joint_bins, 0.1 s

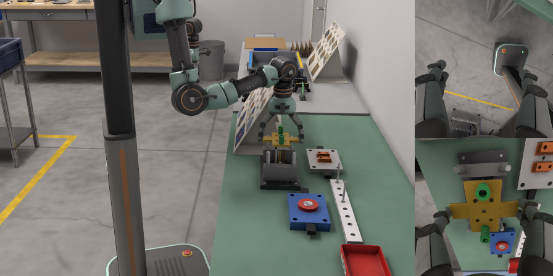R joints -2 17 110 17 -106 25, 400 -309 138, 0 -1 -100, 94 -33 0, 115, tips 0 -66 146, 12 66 147, -12 66 147. L joints -43 72 130 49 -68 131, 254 370 155, 0 0 -100, 0 -100 0, 126, tips 0 75 145, 12 -74 147, -12 -74 147. Torso joints 919. Base. Camera -177 -1666 783, 21 89 -40, 97 -24 -2

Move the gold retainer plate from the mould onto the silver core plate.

132 125 125 125 126 126 202 128 128 128 128 128 128 128 128 128 128 128 128 128 128 128 255 128 128 128 128 128 128 128 128 128 128 128 128 128
